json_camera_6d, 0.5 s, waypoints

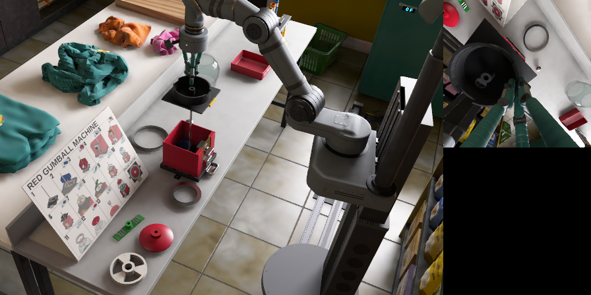R -110 -246 1736, -9 74 67, -90 -34 26, 9. Base. Camera 1362, 8 -73 -68
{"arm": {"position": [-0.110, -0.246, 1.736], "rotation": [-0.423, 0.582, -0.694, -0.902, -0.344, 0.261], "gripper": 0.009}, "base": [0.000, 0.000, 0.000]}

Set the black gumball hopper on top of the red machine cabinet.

{"arm": {"position": [-0.123, -0.148, 1.825], "rotation": [-0.425, 0.579, -0.695, -0.901, -0.344, 0.264], "gripper": 0.000}, "base": [0.000, 0.000, 0.000]}
